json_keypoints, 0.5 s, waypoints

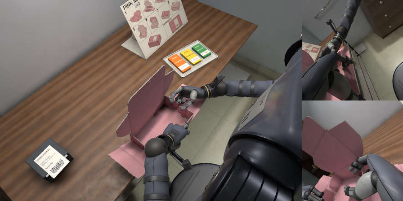R 377 -108 862, -2 100 -7, 100 2 6, 38, tips 15 20 124, 24 73 125, 7 73 125, -10 40 66, -21 39 60. L 279 17 833, 0 -18 -98, -3 98 -18, 95, tips 15 9 124, 23 -101 126, 6 -102 125, -10 -41 66, -21 -39 59. Base. Camera 136 355 1648, 36 -43 -83, -78 -63 -2
{"right": {"points": [379.7, -228.0, 870.3, 348.5, -109.0, 860.2, 406.2, -107.6, 863.6], "thumb": [15.4, 20.2, 124.5], "index": [23.6, 73.4, 125.3], "middle": [6.5, 72.7, 125.2], "ring": [-9.8, 40.1, 66.4], "little": [-21.0, 39.1, 59.7]}, "left": {"points": [278.4, 38.6, 951.4, 277.3, 74.0, 823.2, 280.6, -39.2, 843.5], "thumb": [15.4, 8.8, 123.7], "index": [23.3, -100.6, 126.0], "middle": [6.1, -101.9, 124.9], "ring": [-10.3, -40.6, 65.9], "little": [-21.2, -39.4, 59.3]}, "base": [0.0, 0.0, 0.000]}

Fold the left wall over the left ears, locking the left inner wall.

{"right": {"points": [379.3, -228.2, 864.9, 348.6, -109.2, 851.9, 407.0, -107.9, 860.5], "thumb": [13.2, 19.3, 124.4], "index": [23.5, 73.3, 125.2], "middle": [4.9, 73.6, 125.3], "ring": [-9.9, 40.1, 65.7], "little": [-21.3, 38.4, 59.7]}, "left": {"points": [279.1, 38.3, 951.4, 277.8, 73.8, 823.1, 281.4, -39.7, 843.5], "thumb": [15.5, 9.2, 124.1], "index": [23.4, -103.1, 125.3], "middle": [6.4, -102.2, 125.0], "ring": [-10.4, -40.7, 66.1], "little": [-20.6, -39.4, 58.4]}}
